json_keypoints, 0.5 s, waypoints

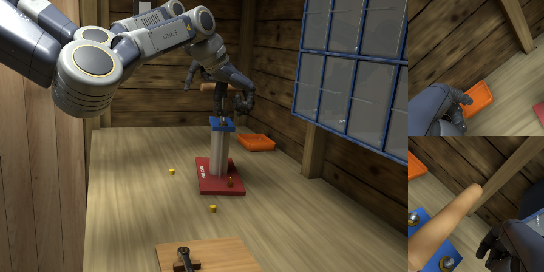R 644 14 181, 0 0 -100, 98 22 0, 11, tips 17 29 106, 18 65 108, 6 44 74, -10 40 66, -21 39 59. L 621 279 213, -1 0 -100, -100 -8 1, 71, tips 15 12 123, 15 -106 124, 6 -43 76, -10 -40 66, -22 -39 59. Base. Camera 429 -817 377, 17 95 -27, 99 -16 5
{"right": {"points": [643.8, 13.6, 301.0, 629.0, 10.2, 181.0, 658.9, 17.0, 181.0], "thumb": [17.2, 28.9, 106.0], "index": [17.6, 65.3, 107.7], "middle": [6.4, 43.8, 73.8], "ring": [-9.7, 40.1, 65.9], "little": [-21.1, 38.9, 59.4]}, "left": {"points": [621.6, 278.6, 332.7, 575.4, 274.8, 212.9, 666.5, 282.5, 212.5], "thumb": [14.9, 12.0, 122.7], "index": [15.0, -106.0, 123.5], "middle": [5.9, -43.0, 75.8], "ring": [-9.5, -40.2, 66.0], "little": [-21.6, -39.1, 59.3]}, "base": [0.0, 0.0, 0.000]}

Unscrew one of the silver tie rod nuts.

{"right": {"points": [640.6, 18.3, 296.1, 625.9, 16.9, 176.1, 655.3, 19.6, 176.1], "thumb": [17.1, 28.9, 105.9], "index": [17.6, 64.8, 108.3], "middle": [6.4, 43.2, 74.4], "ring": [-9.7, 39.9, 65.2], "little": [-20.6, 39.0, 58.7]}, "left": {"points": [621.6, 278.7, 332.6, 586.1, 276.0, 212.8, 655.8, 281.6, 212.5], "thumb": [15.1, -4.5, 122.4], "index": [15.4, -93.8, 125.0], "middle": [6.0, -43.5, 74.3], "ring": [-9.5, -39.5, 65.4], "little": [-21.3, -39.1, 59.3]}, "base": [-0.2, -0.1, 0.000]}
